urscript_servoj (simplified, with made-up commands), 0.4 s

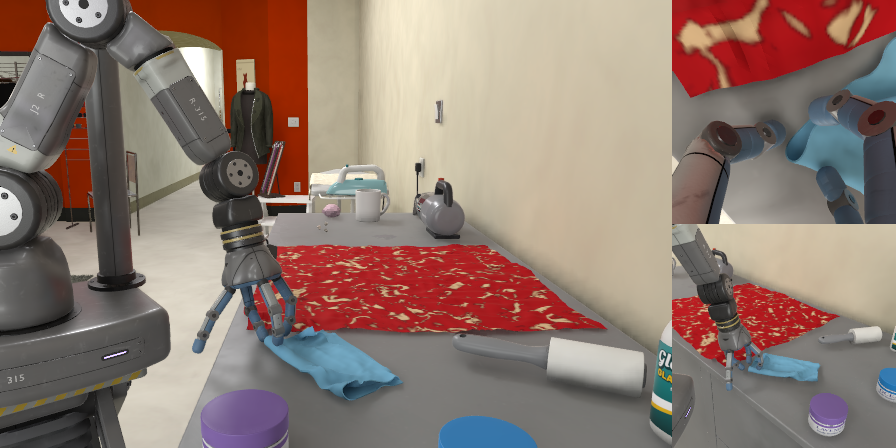R joints -64 19 131 -33 22 99, 208 276 14, 27 8 -96, 96 -11 26, 34, tips 0 -8 123, 28 0 123, 0 40 123, -96 0 108. Torso joints 233. Camera 846 -82 316, -78 59 -19, 60 80 0
servoj([-1.1108, 0.3329, 2.2856, -0.5737, 0.3817, 1.7262])
rq_move(185)
set_thumb([0.000, -0.008, 0.123])
set_index([0.028, 0.000, 0.123])
set_middle([0.000, 0.040, 0.123])
set_ring([-0.096, 0.000, 0.108])
set_torso([0.233])

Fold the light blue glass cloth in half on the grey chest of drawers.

servoj([-1.1725, 0.3161, 2.3756, -1.1157, 0.3699, 2.3298])
rq_move(157)
set_thumb([0.000, -0.023, 0.128])
set_index([0.029, 0.000, 0.123])
set_ring([-0.098, 0.000, 0.106])
